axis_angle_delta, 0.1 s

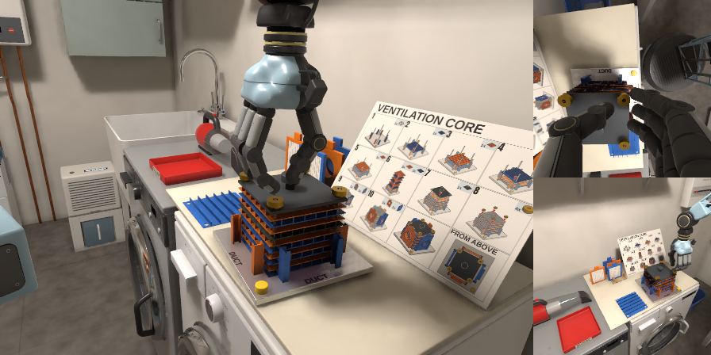R 499 -200 213, 0 0 -100, -88 47 0, 29, tips 0 -25 175, 30 20 177, 0 27 178, -30 21 177. Base. Camera 92 -519 402, 71 60 -36, 65 -76 3

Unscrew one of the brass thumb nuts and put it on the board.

position: 0.8 0.4 0.5; rotation: 0.00 0.00 -1.00 20.6; gripper: 3.5; thumb: 0.0 -0.4 0.0; index: 0.0 0.7 0.1; middle: 0.0 0.1 0.0; ring: 0.0 0.6 0.1
base: 0.0 0.0 0.0
